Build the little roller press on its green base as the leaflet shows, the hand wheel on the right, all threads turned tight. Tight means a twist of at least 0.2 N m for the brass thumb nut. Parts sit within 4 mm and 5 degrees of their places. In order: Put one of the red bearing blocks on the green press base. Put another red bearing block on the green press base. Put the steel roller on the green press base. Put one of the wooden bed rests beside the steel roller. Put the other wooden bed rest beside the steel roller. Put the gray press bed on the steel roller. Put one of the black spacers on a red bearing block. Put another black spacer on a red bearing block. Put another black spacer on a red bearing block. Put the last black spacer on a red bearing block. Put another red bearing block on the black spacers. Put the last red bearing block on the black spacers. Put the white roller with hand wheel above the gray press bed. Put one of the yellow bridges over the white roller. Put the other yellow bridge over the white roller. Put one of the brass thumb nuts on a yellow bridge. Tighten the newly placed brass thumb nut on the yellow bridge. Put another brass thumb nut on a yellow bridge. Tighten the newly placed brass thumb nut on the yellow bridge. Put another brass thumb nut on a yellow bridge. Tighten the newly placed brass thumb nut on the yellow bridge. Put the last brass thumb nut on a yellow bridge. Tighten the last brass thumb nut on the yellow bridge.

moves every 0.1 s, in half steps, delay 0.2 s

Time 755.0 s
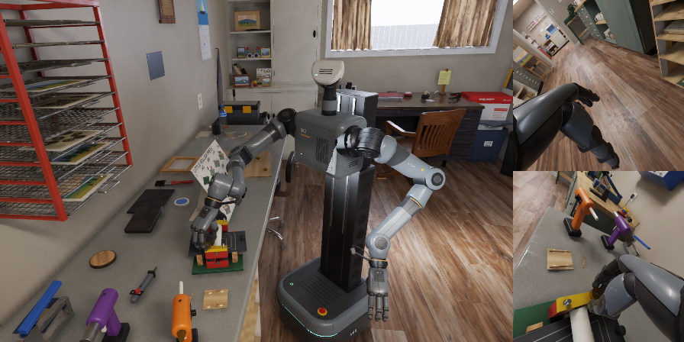C523 R452675490501600501436501423020t517527623i525564625m506563624r487540566e480636599 L600733469500600500518500598096t517513622i529394623m506393625r482393621e670642540

R500498500500554500500r500500497
R500498500499556502500r500500497
R496498502499556502500t504523492i499490496m500486494
R497498505502556501500t506526490i499489496m500484493r500500497
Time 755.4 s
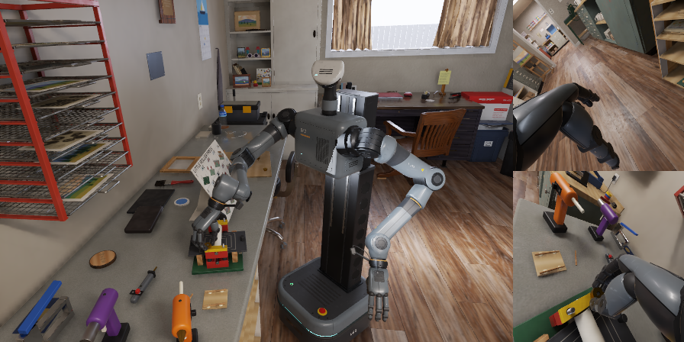C523 R453675490501600500414501448017t515530623i525561624m506565625r487541563e485637592 L600733469500600500518500598096t517513622i529394623m506393625r482393621e670642540

R497498505502556501500t507529489i499488496m500483493
R497498505500552500500r500501497
R497498505500538500500t508528489 L499498502
R497498505502524501500r500501498
